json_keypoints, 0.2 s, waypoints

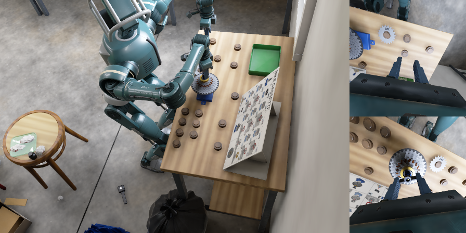R 376 1 171, 0 0 -100, -62 78 0, 43. L 342 243 187, 1 0 -100, -3 100 0, 32. Base. Camera 691 -1012 1462, -25 48 -84, 95 27 -13
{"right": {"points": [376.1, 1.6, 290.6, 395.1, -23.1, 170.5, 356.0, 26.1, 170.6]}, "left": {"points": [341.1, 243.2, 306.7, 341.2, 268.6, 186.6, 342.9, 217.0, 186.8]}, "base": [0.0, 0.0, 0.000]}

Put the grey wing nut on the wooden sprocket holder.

{"right": {"points": [383.5, -20.4, 315.9, 394.8, -44.2, 195.9, 371.2, 3.3, 195.9]}, "left": {"points": [349.8, 185.3, 314.0, 349.5, 209.7, 193.7, 351.1, 158.1, 194.3]}, "base": [0.3, -0.5, 0.000]}
